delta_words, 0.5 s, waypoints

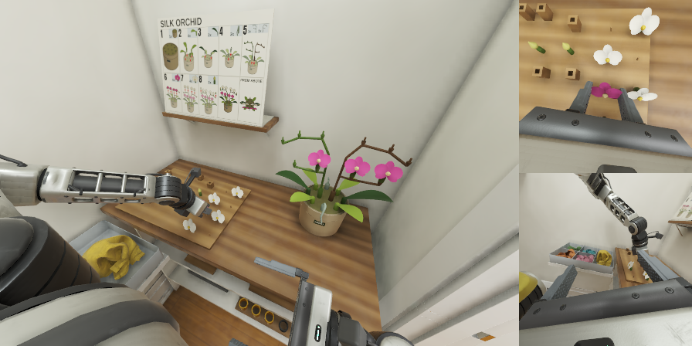R -15 342 115, -94 -2 34, 31 -42 85, 110. L -204 454 435, 11 84 53, 85 20 -49, 46. Base. Head 33 35. Camera 522, 0 57 82, 100 0 0

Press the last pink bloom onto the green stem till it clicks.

R right 0 L right 135 up 146 near 17 tipnear 3 close 10 B500500500
